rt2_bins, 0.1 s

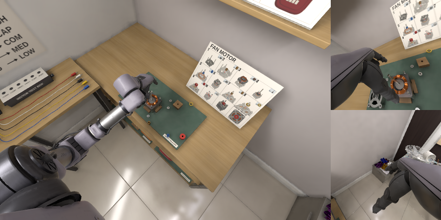R 403 -362 246, 31 13 -94, 38 -92 0, 96, tips 15 -12 123, 26 105 124, 5 106 125, -16 106 122, -40 102 103. L 480 408 171, 11 -3 -99, -94 -34 -9, 69, tips 15 12 123, 25 -101 126, 5 -43 74, -11 -40 66, -27 -38 59. Base. Head 43 63. Camera 206 43 833, 33 31 -89, 68 -73 0

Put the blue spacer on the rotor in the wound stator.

0 128 128 128 128 128 128 0 128 128 128 128 128 128 128 128 128 128 128 128 128 128 128 125 120 128 124 128 127 76 128 125 129 128 130 129 128 128 128 128 128 128 128 128 128 128 128 128 128 128
